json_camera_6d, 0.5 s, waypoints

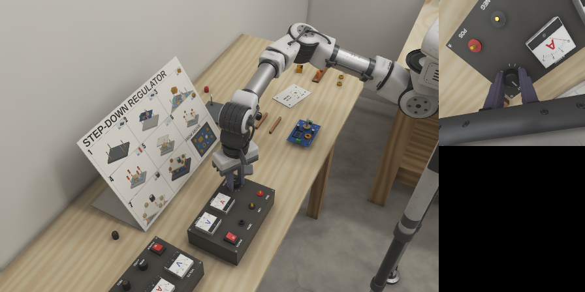R 43 96 1120, 3 72 69, -86 37 -35, 23. Base. Camera 930, -4 -72 -70
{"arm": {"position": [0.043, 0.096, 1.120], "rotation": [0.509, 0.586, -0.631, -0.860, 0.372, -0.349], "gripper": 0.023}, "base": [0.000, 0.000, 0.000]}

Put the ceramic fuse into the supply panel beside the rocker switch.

{"arm": {"position": [0.043, 0.091, 1.116], "rotation": [0.508, 0.585, -0.632, -0.861, 0.369, -0.350], "gripper": 0.033}, "base": [0.000, 0.000, 0.000]}
